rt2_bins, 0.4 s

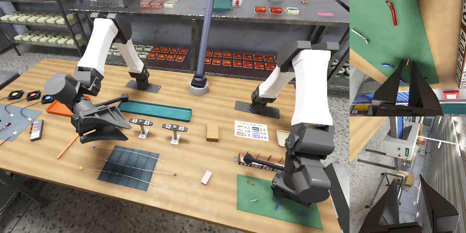R 514 -89 223, 37 91 -16, -28 28 92, 44. L 448 377 16, 15 29 -95, -88 47 0, 17. Camera 761 161 619, -63 -25 -73, -34 94 -4

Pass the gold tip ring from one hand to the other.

0 128 128 128 128 128 128 105 129 128 128 128 127 128 255
